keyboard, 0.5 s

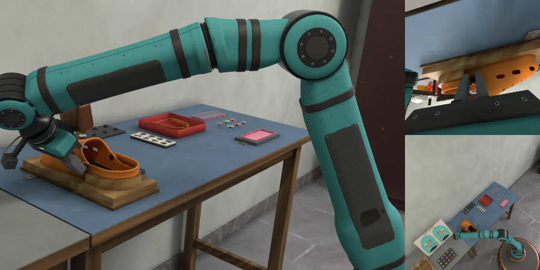R -241 381 965, 39 74 55, -82 0 58, 14. Base. Camera 442, 3 28 96, 100 -9 0

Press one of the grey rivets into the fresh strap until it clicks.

> a3 f1 s5 x14
